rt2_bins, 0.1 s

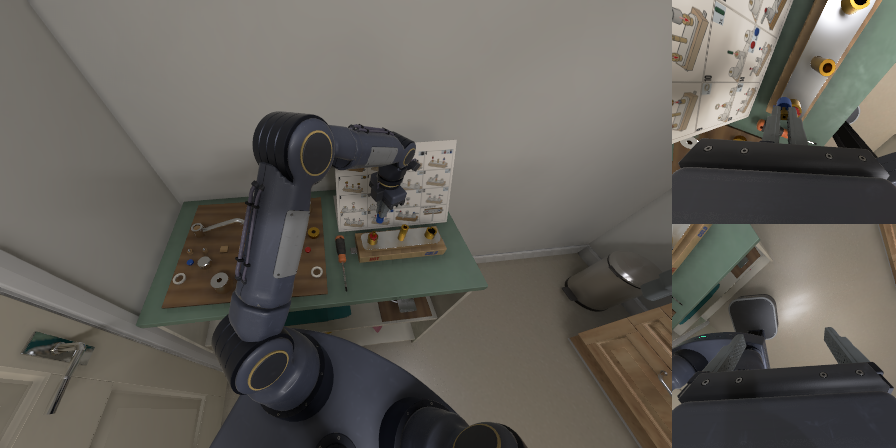R 331 -351 1287, 0 0 -100, 0 -100 0, 110. L 546 113 1023, -1 1 -100, -61 -79 0, 9. Base. Head 25 52. Camera 41 32 1584, 56 27 -78, 43 -90 0

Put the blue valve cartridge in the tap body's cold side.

0 128 128 128 128 128 128 0 135 110 132 128 128 118 255 128 128 128 128 128
